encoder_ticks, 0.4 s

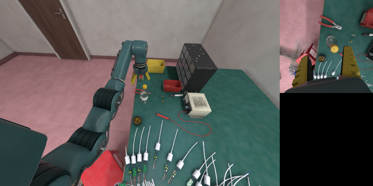R joints -83 45 44 25 0 -113 144, 130 537 1013, 0 1 -100, 88 48 0, 88. Torso joints 287. Base. Head 98 52. Camera 190 74 1478, -8 61 -79, 99 13 0
1108,2558,2544,2328,2047,766,3683,88,287,0,0,2048,3160,2640

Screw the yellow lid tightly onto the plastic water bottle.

1065,2531,2608,2332,2047,724,3727,92,287,0,0,2048,3159,2640
